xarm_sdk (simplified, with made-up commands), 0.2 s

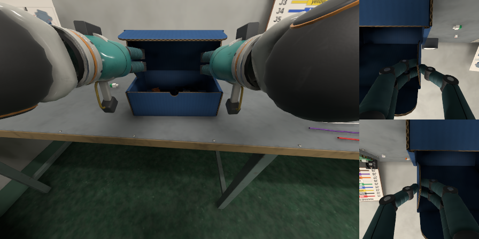R 496 -91 934, 96 3 -27, -5 100 -5, 0, tips 0 -8 144, 12 8 146, -12 6 145. L 493 117 941, 96 -4 -26, 6 100 3, 0, tips 0 7 143, 12 -9 145, -12 -7 145. Base. Head 0 42. Camera 191 0 1024, 74 0 -67, 0 -100 0
right.set_servo_cartesian([496.0, -90.7, 933.8, -169.2, 73.9, -167.0])
right.set_gripper_position(0)
right.move_thumb(0.0, -8.0, 143.7)
right.move_index(11.5, 8.3, 145.6)
right.move_middle(-11.5, 6.0, 145.0)
left.set_servo_cartesian([493.4, 117.4, 940.5, 172.5, 74.6, 169.6])
left.set_gripper_position(0)
left.move_thumb(0.0, 7.0, 143.5)
left.move_index(11.5, -9.2, 145.3)
left.move_middle(-11.5, -7.0, 145.1)
base.move(0.0, 0.0, 0.0)
head.move(0.0, 42.0)

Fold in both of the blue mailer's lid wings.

right.set_servo_cartesian([489.3, -91.5, 923.8, -155.2, 78.5, -151.9])
right.move_thumb(0.0, 3.3, 138.1)
right.move_index(11.5, -1.0, 141.3)
right.move_middle(-11.5, 0.0, 142.5)
left.set_servo_cartesian([487.6, 119.1, 930.5, 158.4, 79.4, 153.9])
left.move_thumb(0.0, -4.8, 137.6)
left.move_index(11.5, -1.7, 142.4)
left.move_middle(-11.5, 0.1, 141.9)
base.move(0.1, 0.0, 0.0)
head.move(0.1, 42.0)
